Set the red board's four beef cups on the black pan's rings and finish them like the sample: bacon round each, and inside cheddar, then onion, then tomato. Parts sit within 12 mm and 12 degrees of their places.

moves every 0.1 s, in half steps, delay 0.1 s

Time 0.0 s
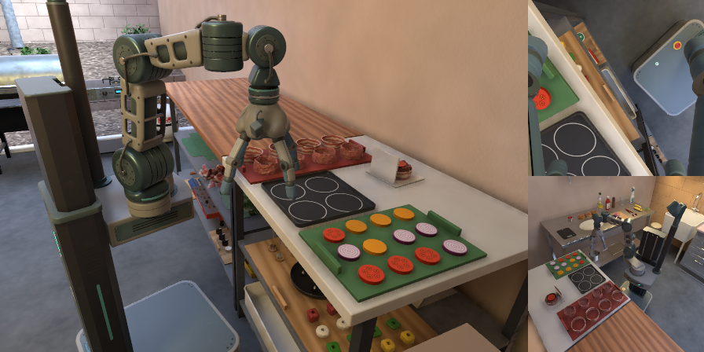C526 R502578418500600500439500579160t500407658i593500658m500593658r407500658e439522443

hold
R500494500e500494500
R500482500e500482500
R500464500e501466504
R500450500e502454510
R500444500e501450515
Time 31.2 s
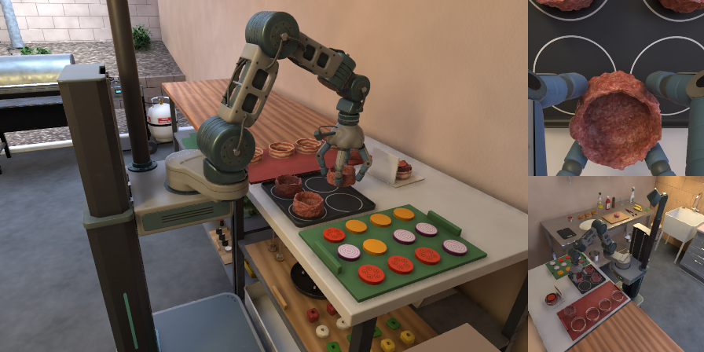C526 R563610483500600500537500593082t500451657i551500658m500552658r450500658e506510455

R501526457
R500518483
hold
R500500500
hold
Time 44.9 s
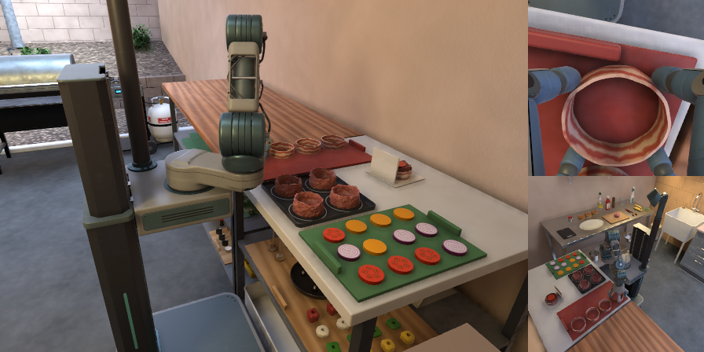C526 R491620552500600500521500598096t500443657i558500658m500557658r443500658e490513493

R500484500
R502466495
R513450476
R523446451500502500500
R534460428500504500500
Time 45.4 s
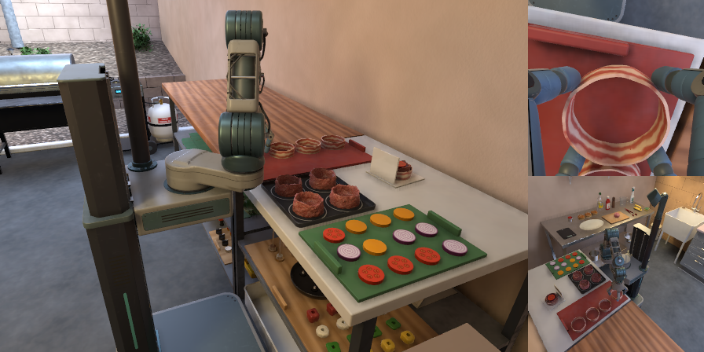C526 R493610547500600500521500598096t500443657i558500658m500557658r443500658e490509484

R541480413500506500500
R547494406
R547498406500506500500
R546500405498506501500
R544500405498506501500
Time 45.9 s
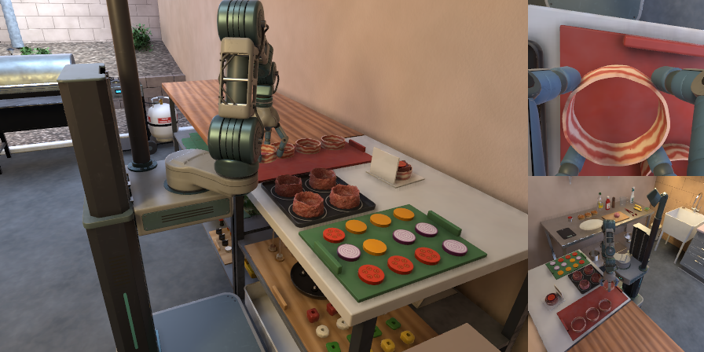C526 R505608523500600501526499597095t500443658i558500658m500557658r443500658e489505463

R546500405
R546500405499506498500
R545500407497506499500
R545500407498506501500
R547500406498506501500
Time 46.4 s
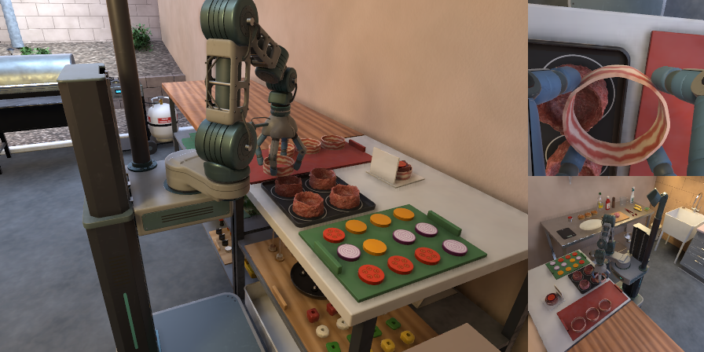C526 R518608498500600500531500595095t500443658i557500658m500557658r443500658e483503448

R546500405499506498500
R544500405499506498500
R545500407
R544500410498504501500
R542502417498506501500
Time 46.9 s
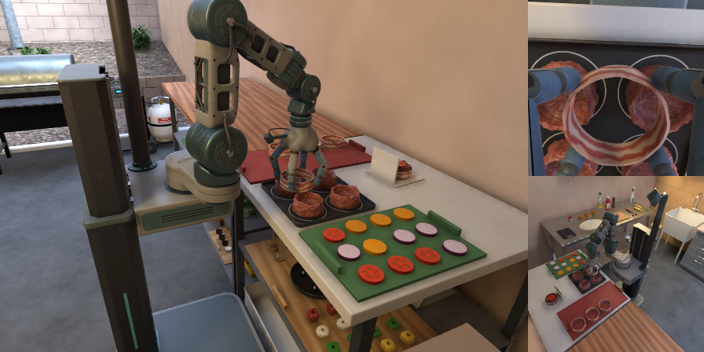C526 R530608473500600501535499594095t500443658i557500658m500557658r443500658e478503442

R532504435
R520506456
R511504479499502498500
hold
hold
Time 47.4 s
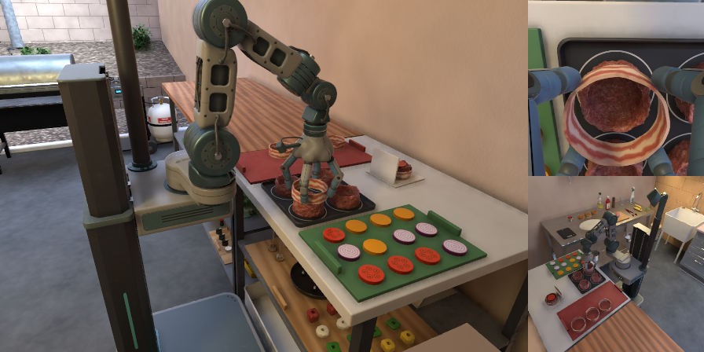C526 R535609463500600501537499593095t500443658i557500658m500557658r443500658e479504441

R499498503497500499500
hold
R500500500
R500502500
R500508500
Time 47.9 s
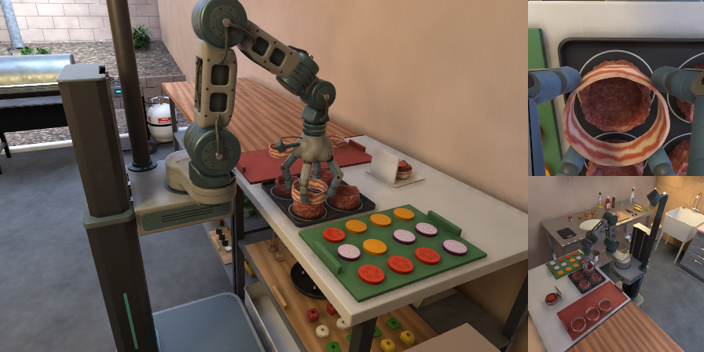C526 R535609463500600500537500593095t500443658i557500658m500557658r443500658e479504441

R498516501
R500526500
R500532500e518510504
R500536500
R498536501
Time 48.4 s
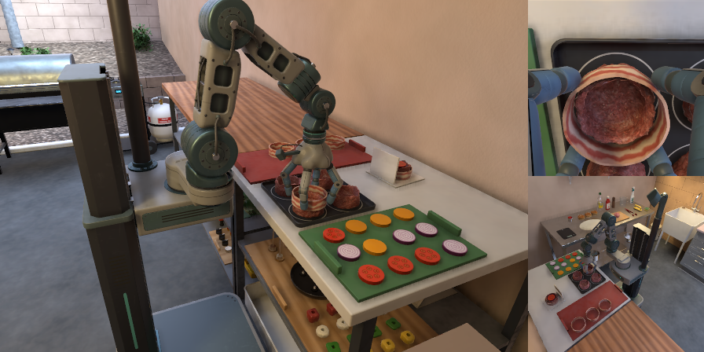C526 R535616463500600499537501593095t500443658i557500658m500557658r443500658e484505442

R501530502
R500520500
R499508498
R500502500
hold
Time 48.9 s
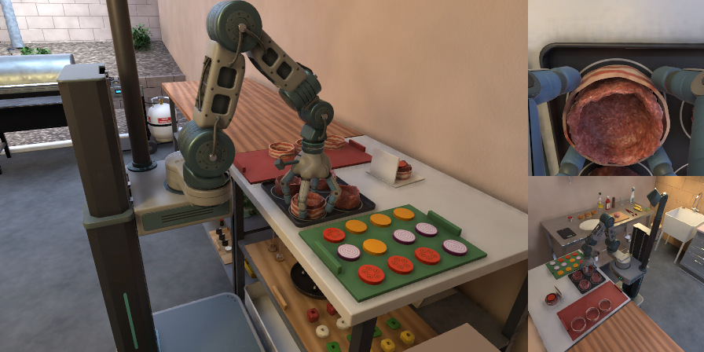C526 R535621463500600500537500593095t500443658i557500658m500557658r443500658e487506444

hold
R500500500t500503500i496500500m501495500r504500500
R500502500t500501500i499500500m500498500r501500500
Rt500499500i501500500m500501500r499500500
Rt500497500i503500500m500503500r497500500
R500494500t500495500i505500500m500505500r495500500
R500484500t500487500i512500500m500513500r487500500
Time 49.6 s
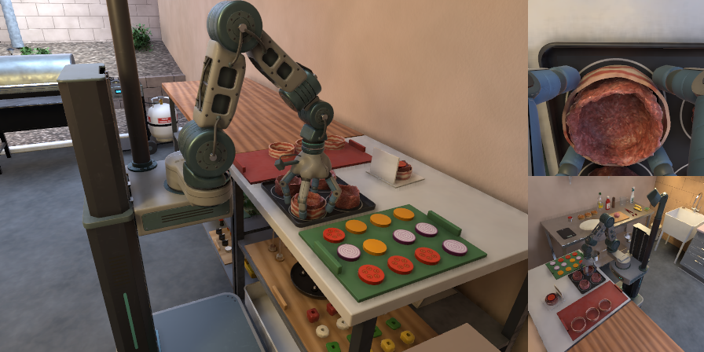C526 R535621463500600500537500593099t500441658i560500658m500559658r441500658e486506443

R501464502t500490500i510500500m500511500r489500500
R500448506m500507500
R495452538
R490466574r499500500
R489484598501500502500
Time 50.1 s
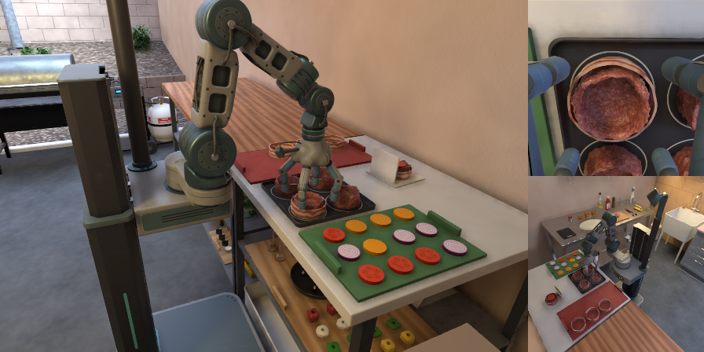C526 R534611468501600500537500593120t500430658i570500658m500569658r430500658e481504443

R487496605
R487500605
R488500607
R488500607
R488500607
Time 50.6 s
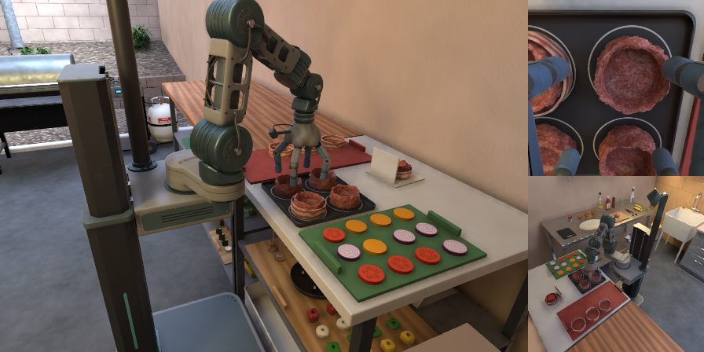C526 R530610496500600499537501593120t500430658i570500658m500569658r430500658e489505454

R486500607
R486500607
R487500605
R487500605e522520567
R487500605
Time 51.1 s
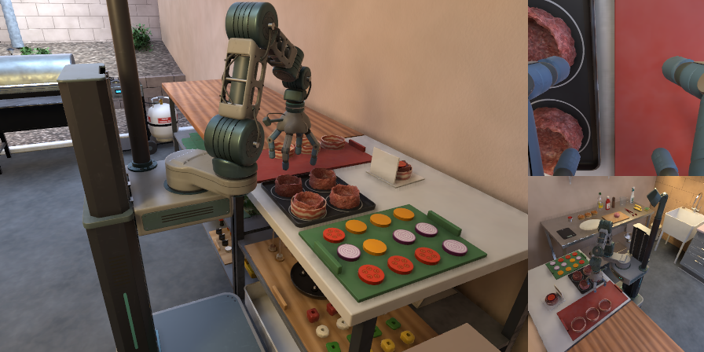C526 R527610524500600499537501593120t500430658i570500658m500569658r430500658e497508472

R487500605
R488500607
R487500605
R487500600
R489502593
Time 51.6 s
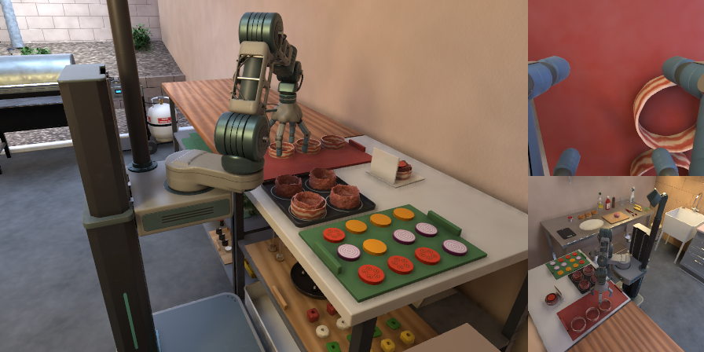C526 R523610552500600499537501593120t500430658i570500658m500569658r430500658e502513493

R492508571
R495512544
R499510520
hold
hold
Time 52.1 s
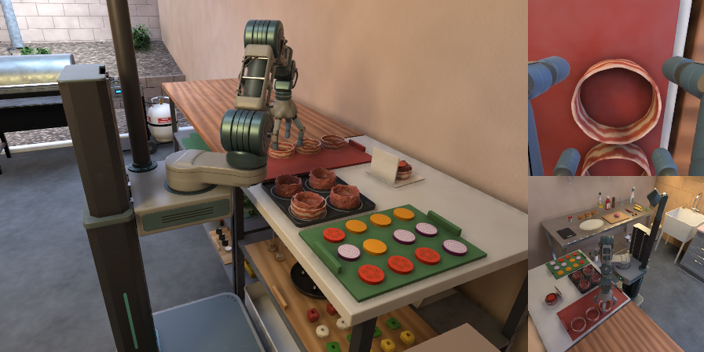C526 R521612566500600500537500593120t500430658i570500658m500569658r430500658e503516503

R499498498
hold
hold
R500512500t500505500i496500500m500496500r504500500
R502524499
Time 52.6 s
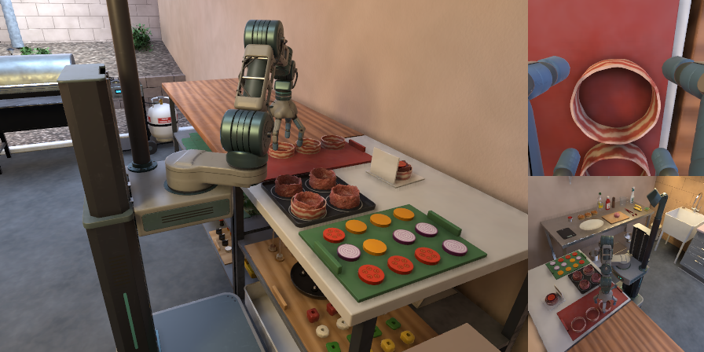C526 R521612565500600500537500593119t500431658i570500658m500569658r430500658e503517503

R501532497t500505500i496500500r504500500
R501532497t500505500i496500500m500496500r504500500
R500524500t500505500i496500500m500496500r504500500
R500514500t500505500i496500500m500496500r504500500
R500508500t500505500i495500500m500496500r504500500
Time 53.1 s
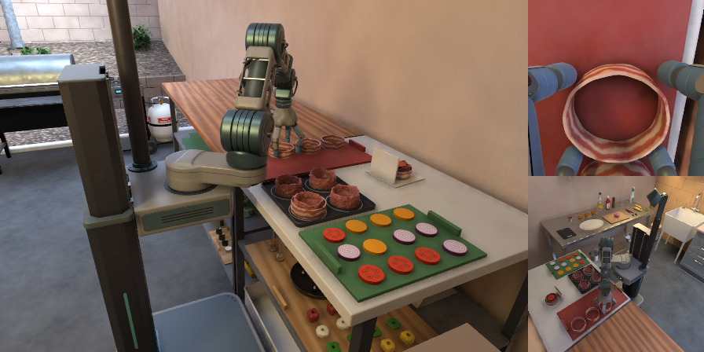C526 R521619565500600500537500593105t500439658i564500658m500563658r436500658e504519505

Rt500505500i495500500m500496500r504500500
Rt500505500i495500500m500496500r505500500
Rt500505500i495500500m500495500r505500500
Rt500501500i495500500m500500499r505500500
Rt500499500i500500499r505500500
Rt500501500i499500500m500499500r501500500
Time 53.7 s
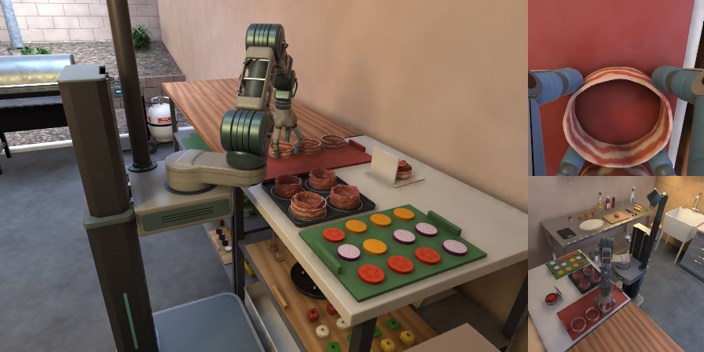C526 R521620565500600500537500593098t500444658i559500657m500560657r443500658e504519505

Rt500505499i494500499m500493500r505500499
Ri492500500m500492500r506500499
Rr507500499
hold
hold
R499484498
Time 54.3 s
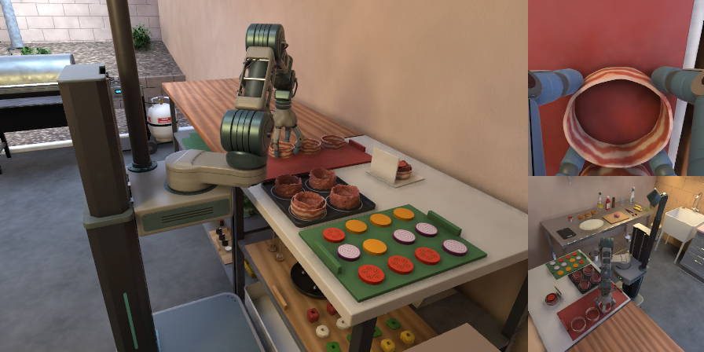C526 R521620565500600500537500593095t500445657i557500658m500559657r444500657e504519505

R500466494
R499450475
R499446451
R501460425
R502480406
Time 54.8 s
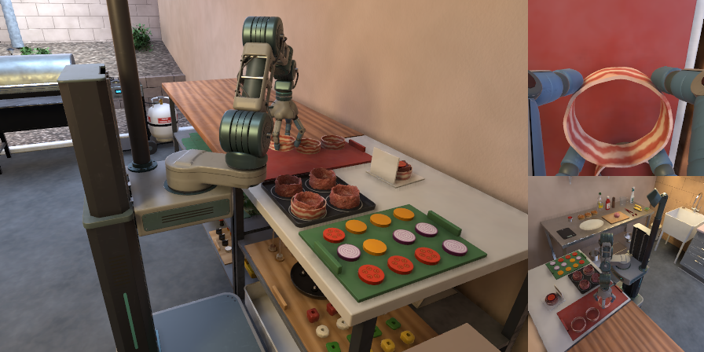C526 R521609556500600501537499593095t500445657i557500658m500559657r444500657e501512493

R501494397
R501498397
R501500397
R501500397
R501500397
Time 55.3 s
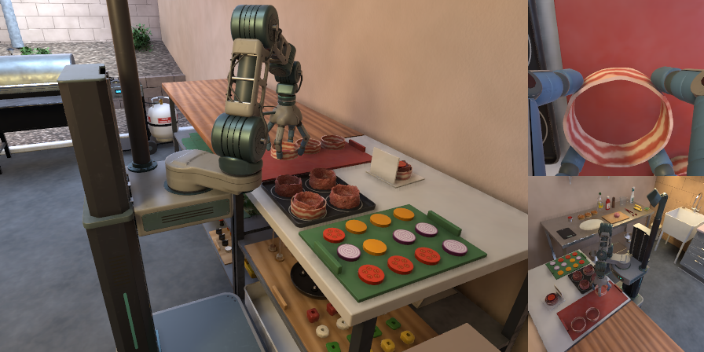C526 R522608528500600501537499593094t500446657i557500658m500559657r444500657e496507471

R501498397
R501500397
R501500397
R501500402
R500502411
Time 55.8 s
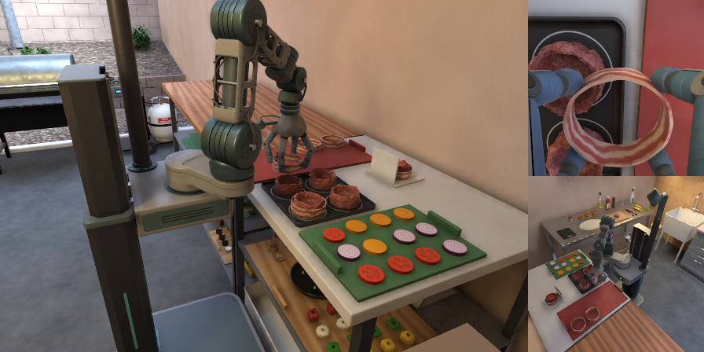C526 R523608501500600501537499593094t500446657i557500658m500559657r444500657e486504452

R501504432
R501506455
R501504478
hold
hold
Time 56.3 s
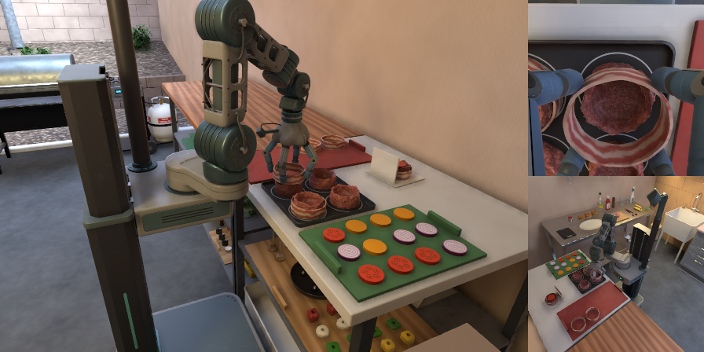C526 R523609490500600500537500593094t500446657i557500658m500559657r444500657e482504446

hold
hold
R500508500
R499516498
R499526498
R500532500
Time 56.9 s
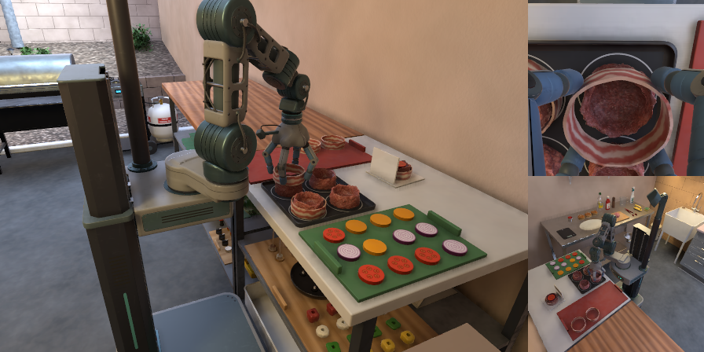C526 R523611490500600500537500593094t500446657i557500658m500559657r444500657e484504448

R500538500
R500538500
R499528498
R499518498
R500508500e499506503
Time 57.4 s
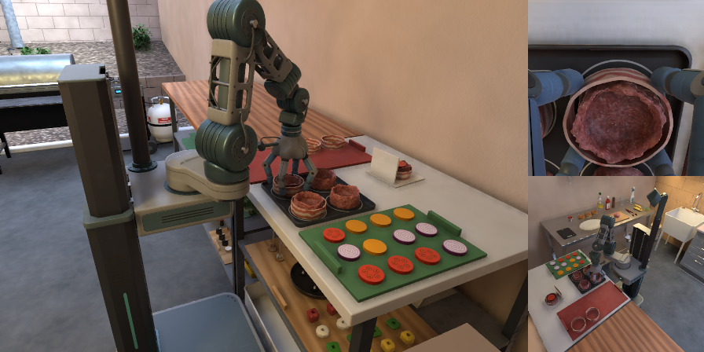C526 R523620490500600500537500593094t500446657i557500658m500559657r444500657e488504453

hold
hold
hold
hold
hold
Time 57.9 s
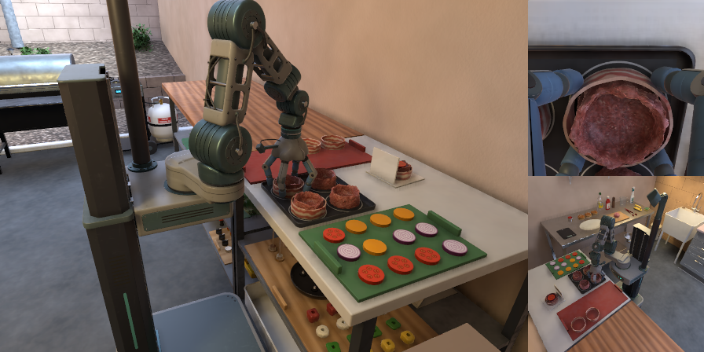C526 R523621490500600500537500593094t500446657i557500658m500559657r444500657e487505453

R500502500t500502500i497500500m500497500r503500500
Rt500499500i499500500m500501500r501500500
R500502500t500498500i502500500m500502500r498500500
Rt500496500i504500500m500504500r496500500
R500494500t500488500i511500500m500510500r489500500
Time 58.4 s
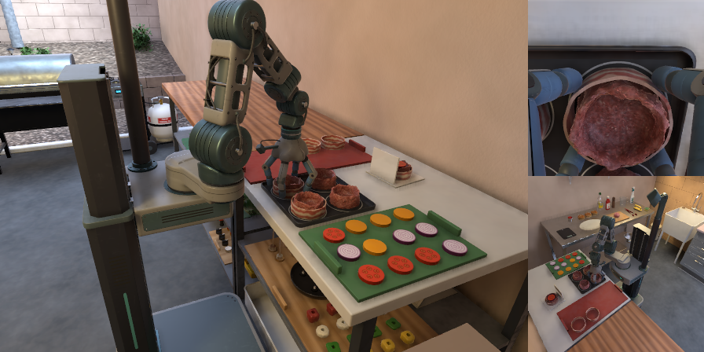C526 R523621490500600500537500593098t500443657i559500658m500561658r442500657e488505453

R500482500t500486500i512500500m500511500r487500500
R501464502t500490500i509500500m500507500r490500500
R503450508r495500500
R510448535
R522456567
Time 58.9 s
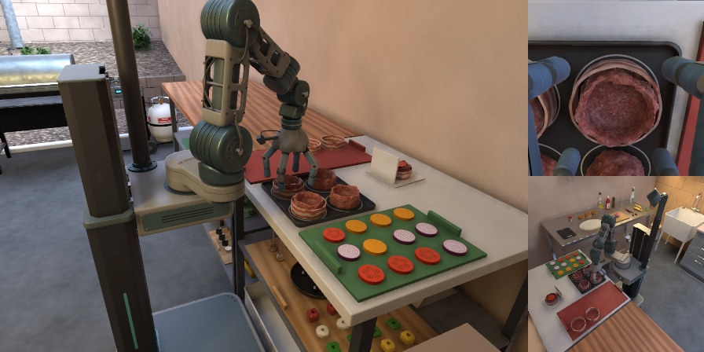C526 R523611493500600500537499593121t500430657i570500658m500570658r430500658e484504449

R528476590
R530492600
R530500602
R530500602
R532500601
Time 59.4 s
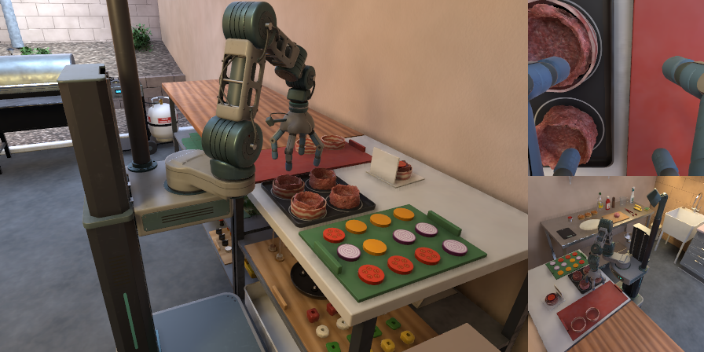C526 R531608519499600500537501593121t500430657i570500658m500570658r430500658e497507467

R532500599
R530500600
R530500602
R530500602e534534577
R530502600
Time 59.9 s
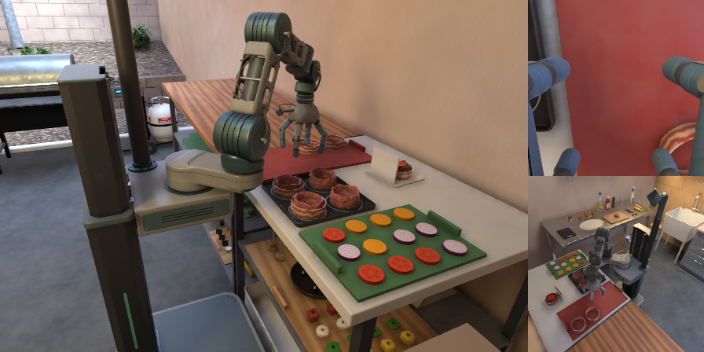C526 R539608546499600499537501593121t500430657i570500658m500570658r430500658e507514489

R529500598
R532500601
R531504597
R527506586
R519514563
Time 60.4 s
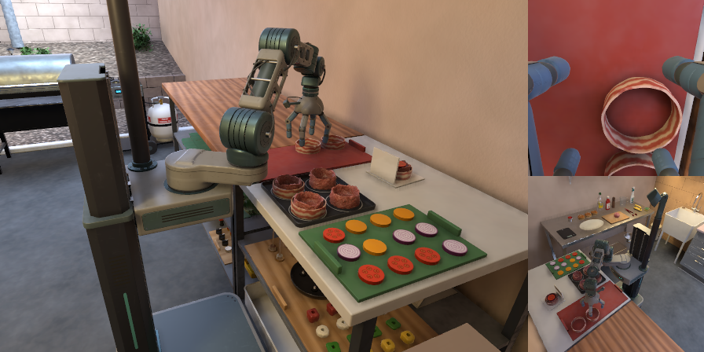C526 R547609571499600499537501593121t500430657i570500658m500570658r430500658e515523510

R512518540
R506514517
hold
R500500500
hold
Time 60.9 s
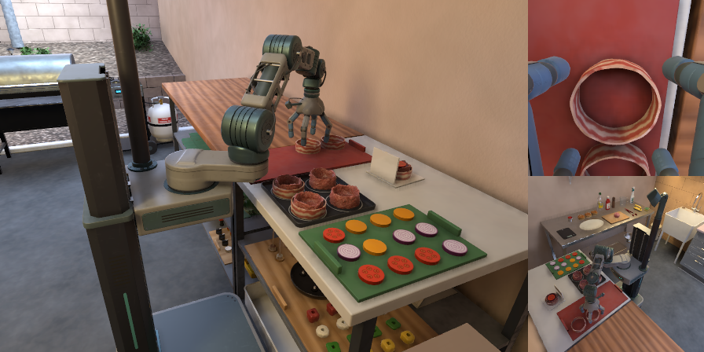C526 R548611577500600500537500593121t500430657i570500658m500570658r430500658e516526516

R500502500t500506500i496500500m500496500r505500500
R499512498
R501522497t500506500m500496500
R502530499t500505500i496500500m500495500r505500500
R500532500t500506500i496500500m500495500r505500500
R500524500t500505500i496500500m500495500r505500500
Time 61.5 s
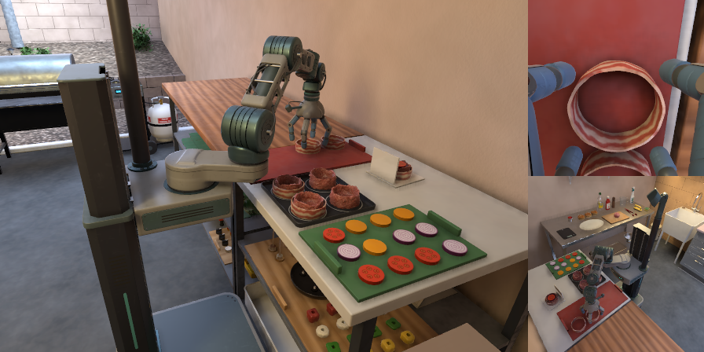C526 R548617577500600500537500593108t500438657i566500658m500565658r436500658e517528517

R500516500t500505500i496500500m500495500r505500500
Rt500505500i496500500m500495500r505500500
Rt500505500i496500500m500495500r505500500
Rt500500501i496500500m500495500r505500500
Rt500499500i495500500m500500499r505500500
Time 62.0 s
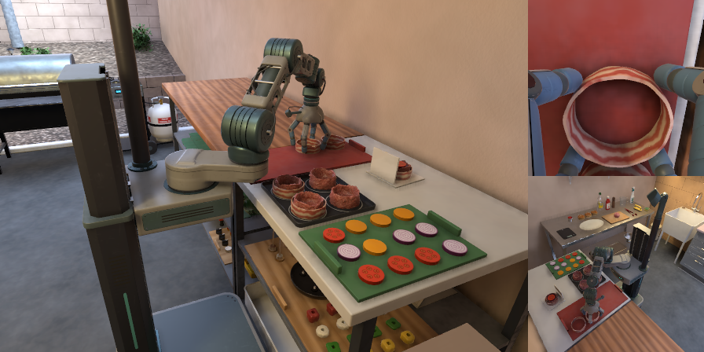C526 R548619577500600500537500593097t500444658i559500658m500559658r443500658e517529517

Rr500500499
Rt500502500i499500500m500498500r502500500
Rt500505499i494500499m500492500r507500499
hold
R500496500
R499482498i494500500
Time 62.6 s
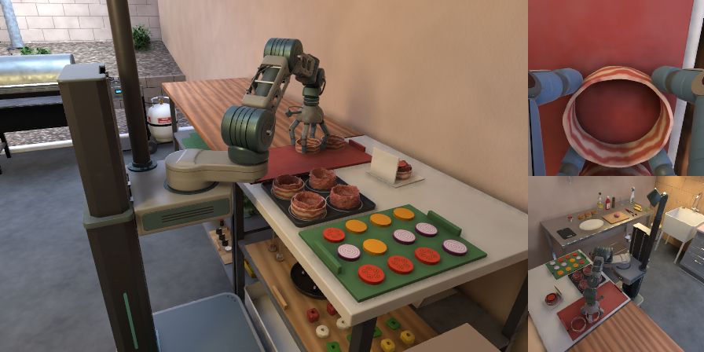C526 R548619577500600500537500593094t500445657i558500657m500558657r444500657e517529517

R500466494
R502452471t500503500
R507446444
R512460415
R515480399e491474416
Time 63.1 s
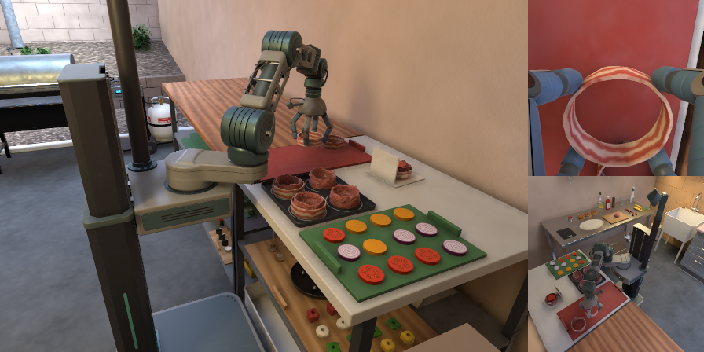C526 R550608566500600500537500593094t500445657i558500658m500558657r444500657e515521506

R514494393
R514498391
R514500393
R514500393
R514500393
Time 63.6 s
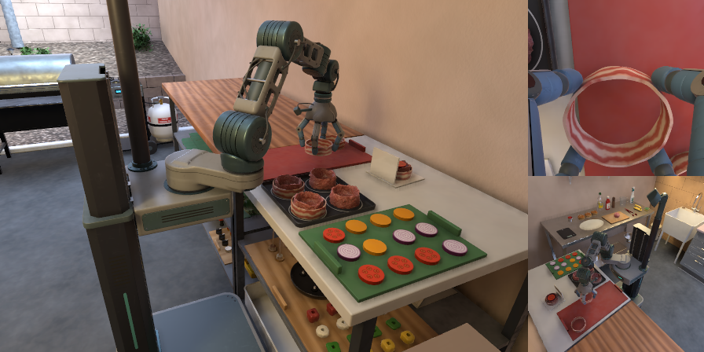C526 R554608537500600501537499593094t500445657i558500658m500558657r444500657e512515485

R514500393
R514500393
R514500391
R514500391
R514500393
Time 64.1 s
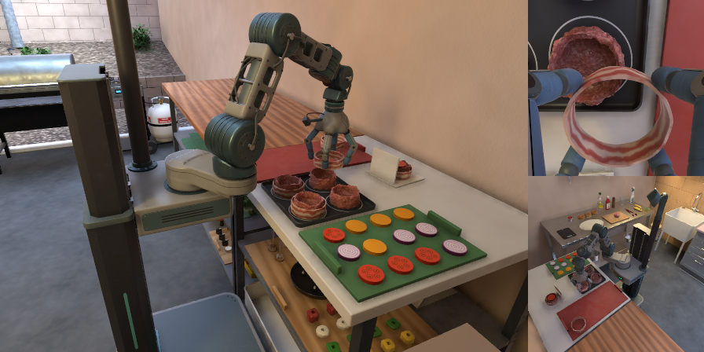C526 R558608509500600501537499593094t500445657i558500658m500558657r444500657e508511468

R514500393
R514500393
R514500397
R514500403e488504455
R511504426
